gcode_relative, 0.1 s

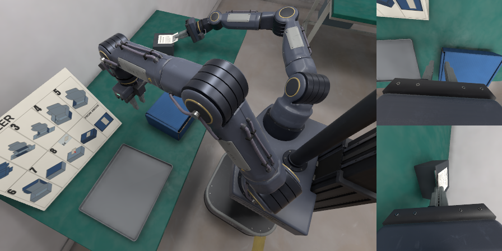R 725 -357 90, 81 42 -42, 36 21 91, 0. L 570 149 176, -1 0 -100, -2 -100 0, 26. Base. Camera 201 404 711, 26 -43 -87, -86 -51 -1

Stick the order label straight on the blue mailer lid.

T1 G91 G1 X0.6 Y0.0 Z8.9 A0.0 B0.0 C0.0 S0.0
